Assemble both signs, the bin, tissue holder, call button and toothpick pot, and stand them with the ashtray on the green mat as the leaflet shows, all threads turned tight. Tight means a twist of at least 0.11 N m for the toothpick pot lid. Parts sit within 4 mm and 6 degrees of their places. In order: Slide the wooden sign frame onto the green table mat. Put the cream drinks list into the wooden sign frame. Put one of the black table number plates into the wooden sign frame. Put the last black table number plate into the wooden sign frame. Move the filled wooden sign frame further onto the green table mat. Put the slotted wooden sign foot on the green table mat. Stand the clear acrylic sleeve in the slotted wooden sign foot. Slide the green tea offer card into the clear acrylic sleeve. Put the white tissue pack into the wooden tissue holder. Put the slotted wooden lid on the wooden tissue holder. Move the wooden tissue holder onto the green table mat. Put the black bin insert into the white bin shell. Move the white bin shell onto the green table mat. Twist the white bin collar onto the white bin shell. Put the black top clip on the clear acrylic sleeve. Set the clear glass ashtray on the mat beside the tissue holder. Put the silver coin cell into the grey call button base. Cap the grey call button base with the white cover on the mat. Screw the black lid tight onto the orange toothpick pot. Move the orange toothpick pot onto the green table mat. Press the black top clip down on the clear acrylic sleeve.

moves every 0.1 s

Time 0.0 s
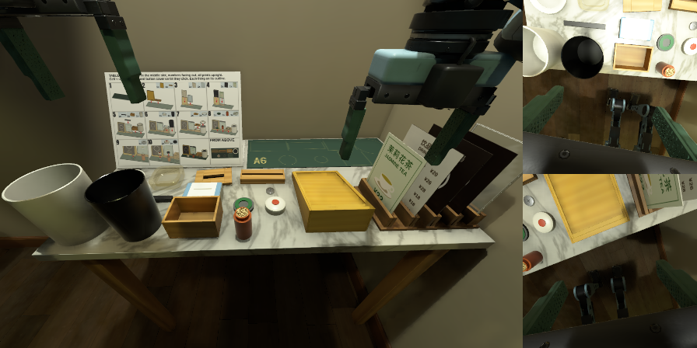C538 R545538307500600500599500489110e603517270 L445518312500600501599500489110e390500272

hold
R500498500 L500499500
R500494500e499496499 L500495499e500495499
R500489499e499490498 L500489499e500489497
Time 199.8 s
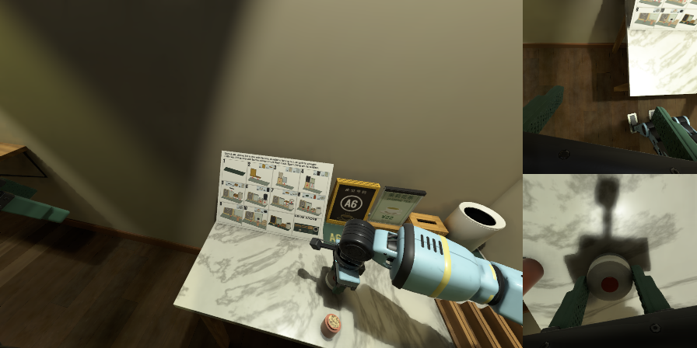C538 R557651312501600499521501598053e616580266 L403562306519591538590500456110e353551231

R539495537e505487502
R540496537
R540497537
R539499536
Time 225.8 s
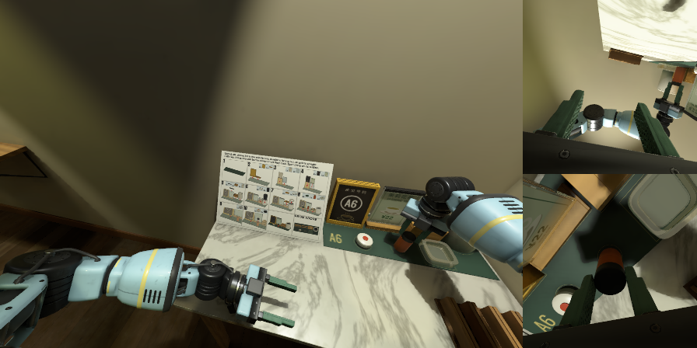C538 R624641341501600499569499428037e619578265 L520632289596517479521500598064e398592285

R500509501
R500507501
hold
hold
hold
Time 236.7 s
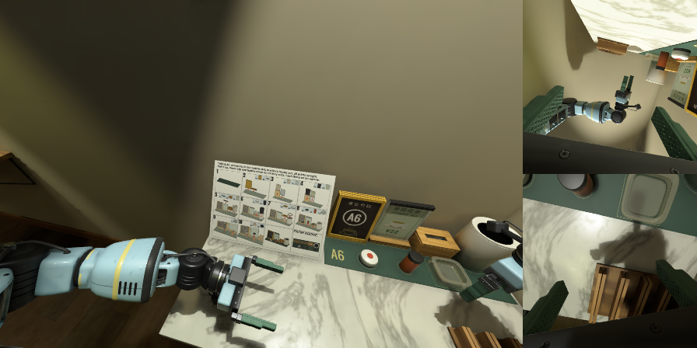C538 R634626294499600499598501522110e644557219 L510623291596517479521500598110e389584284

hold
hold
hold
hold
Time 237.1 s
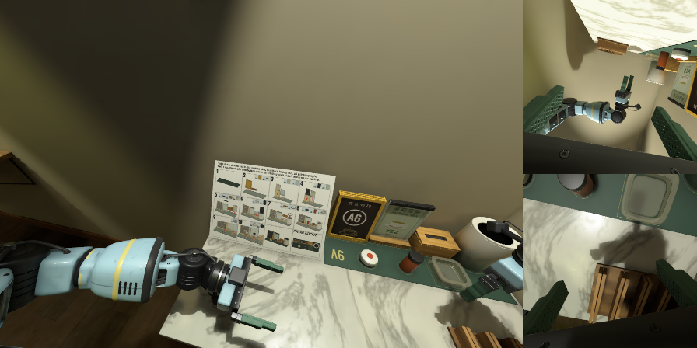C538 R634626294499600499597501522110e644557219 L510623291596517479521500598110e389584284

done
